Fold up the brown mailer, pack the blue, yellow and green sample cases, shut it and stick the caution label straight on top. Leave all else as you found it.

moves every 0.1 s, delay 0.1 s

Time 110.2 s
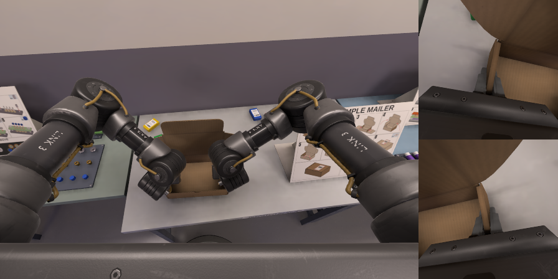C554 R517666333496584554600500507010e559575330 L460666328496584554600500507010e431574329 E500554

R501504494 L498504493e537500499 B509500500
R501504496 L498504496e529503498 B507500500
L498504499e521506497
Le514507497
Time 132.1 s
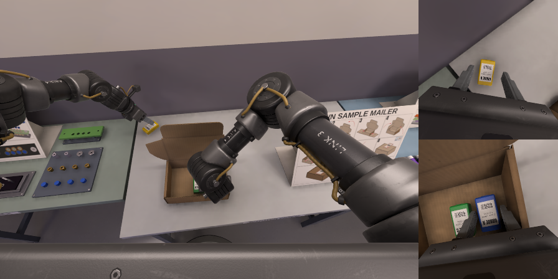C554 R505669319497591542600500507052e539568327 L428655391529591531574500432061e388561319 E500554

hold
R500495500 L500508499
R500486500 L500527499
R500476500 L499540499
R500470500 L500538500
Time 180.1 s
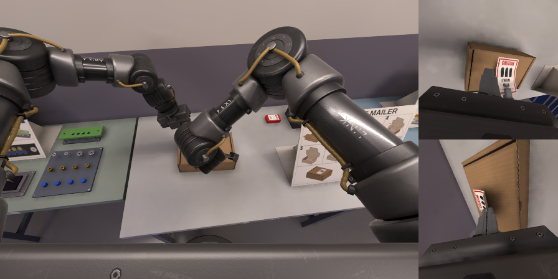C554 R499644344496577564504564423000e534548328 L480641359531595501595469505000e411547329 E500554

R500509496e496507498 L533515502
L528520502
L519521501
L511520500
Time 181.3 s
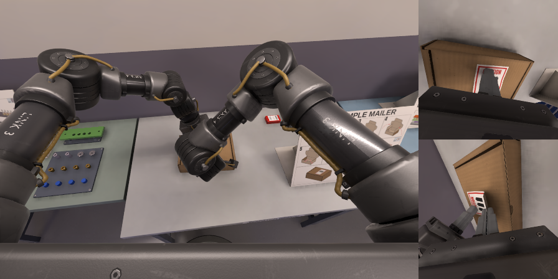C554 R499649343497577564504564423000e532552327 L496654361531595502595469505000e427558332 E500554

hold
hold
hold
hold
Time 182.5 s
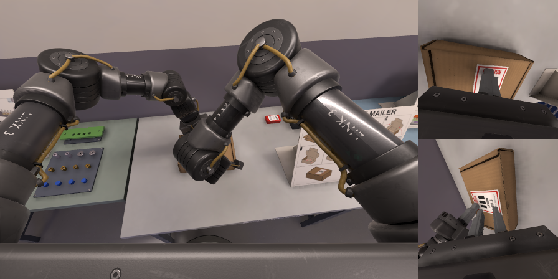C554 R503641337497579561505562421020e532542327 L496654361531595502595469505000e428558332 E500554

R551481500486500500500e579471512 L501491495
R550480499486500500500e585477506 L501489486
R549479498487500499500e586481500 L500493478
R549479498487500499500 L500499475
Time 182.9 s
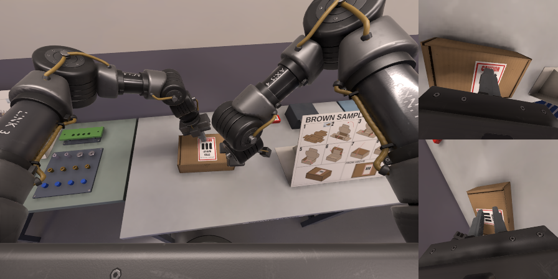C554 R522633336497588547505547412020e560531331 L496651358531595502595469505000e425556331 E500554

R549480499487500499500 L501505480
R550481499487500499500 L501509490
R540485499489500500500 L501510497
R522491499 L500508500
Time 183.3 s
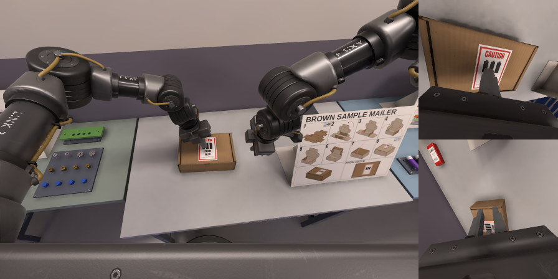C554 R541625336499595531506531405020e590524327 L496652351531595502595469505000e423557332 E500554

R506497500 L499505499
hold
L498500500
L499494500
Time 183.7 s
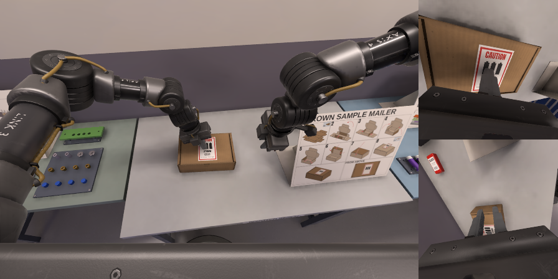C554 R547623336498597526506526404020e599523324 L496654351531595502595469505000e423559332 E500554

L500489495
L501489486
L501494478
L501500475
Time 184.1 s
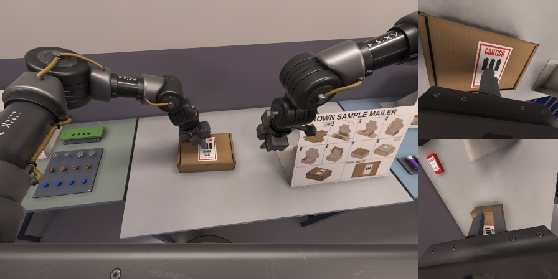C554 R547623336498597526506526404020e599523324 L496651349531595502595469505000e422557331 E500554

L501505480
L500509489
L500509497
L500508500
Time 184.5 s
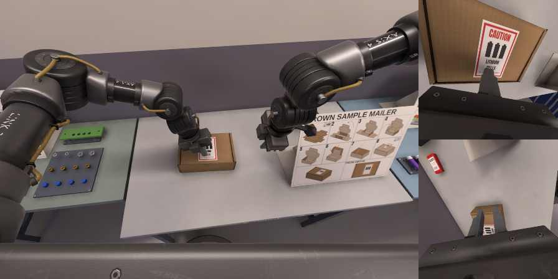C554 R547623336498597526505526404020e599523324 L497652341531595502595469505000e421558331 E500554

L500505500
L500503500
L500497500
L500491500
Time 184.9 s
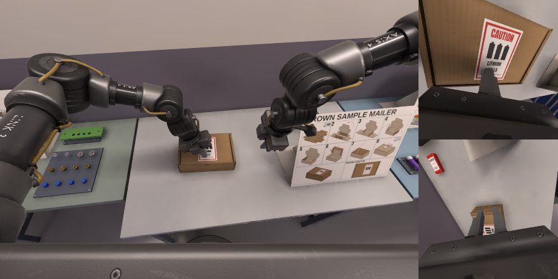C554 R547623336498597526505526404020e599523324 L497654342531595502595469505000e421560331 E500554

L500488500
L500491500
hold
hold
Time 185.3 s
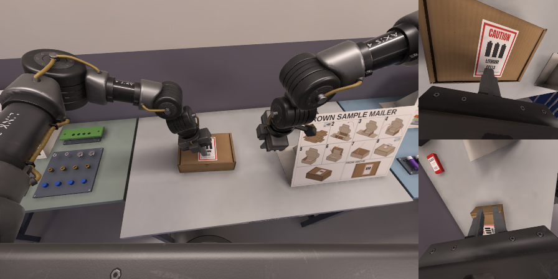C554 R547623336498597526506526404020e599523324 L497651341531595502595469505000e421557331 E500554

hold
R500500500500500500530 L495479498500500502540e499479501
L487459496500500504540
L473451492500500507540
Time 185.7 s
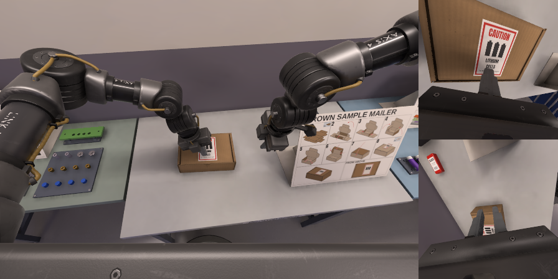C554 R547623336498597526505526404024e599523324 L496649341530595501595470505002e421555331 E500554

L460460487499500511534
L452465485499500514500
L449467485499500515500
L448468484499500515500e487458489
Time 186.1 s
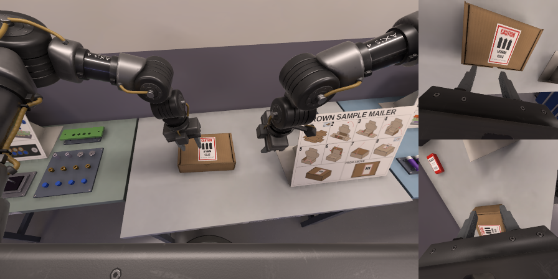C554 R547623336498597526506526404050e599523324 L483632337518598502598482506050e415539330 E500554

L451470485499500514500e488461488
L467479490499500510500e493476492
Le498490497
L497499499
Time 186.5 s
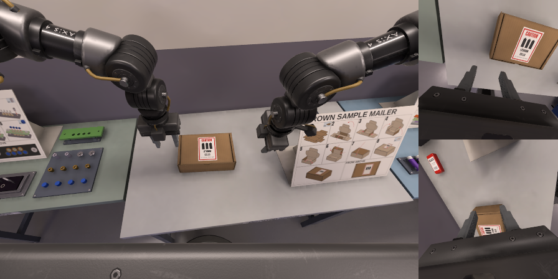C554 R547623336498597526506526404050e599523324 L465621332501600501600499506050e410525326 E500554

hold
hold
hold
hold
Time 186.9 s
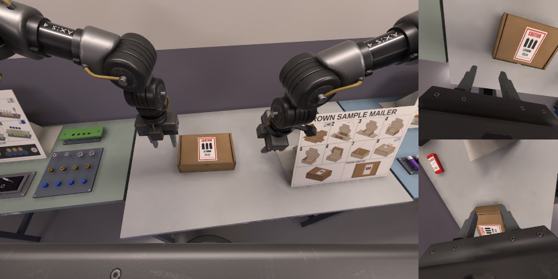C554 R547623336498597526505526404050e599523324 L465621332500600500600500506050e410525325 E500554

L499500498
hold
hold
hold
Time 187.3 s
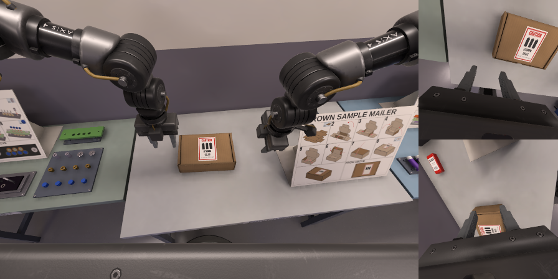C554 R547623336498597526506526404050e599523324 L465621331500600500600500506050e410525326 E500554

hold
hold
hold
hold
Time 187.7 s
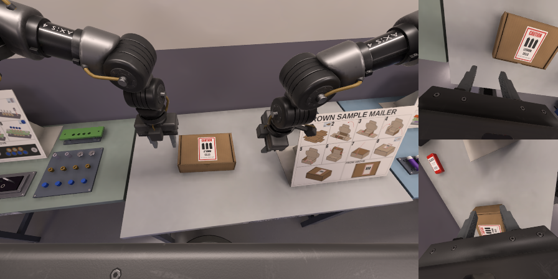C554 R547623336498597526506526404050e599523324 L464621331500600500600500506050e410525325 E500554

hold
hold
hold
hold
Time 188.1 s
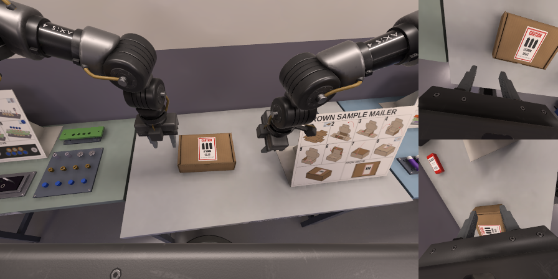C554 R547623336498597526506526404050e599523324 L464621331500600500600500506050e410525325 E500554

done
